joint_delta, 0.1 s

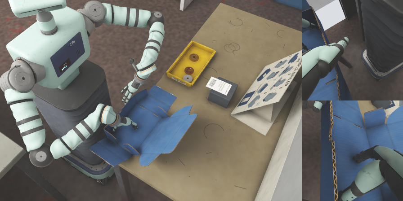R joints 44 41 -58 117 65 -84 57, 390 -58 920, -7 -8 -99, 72 69 -11, 81, tips 13 -10 103, 18 89 104, 5 91 105. L joints 64 54 -69 115 123 -93 17, 312 136 975, -34 39 -85, 2 91 41, 26, tips 46 -87 62, 23 -121 81, 3 -132 82. Torso joints 329. Base. Camera 816 -519 2063, -29 48 -83, 85 52 0

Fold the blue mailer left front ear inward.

R503499495492514494498492t500500500i500500500m500484503 L500500500500500500501499t500500500i500500500m501501502 B500500500
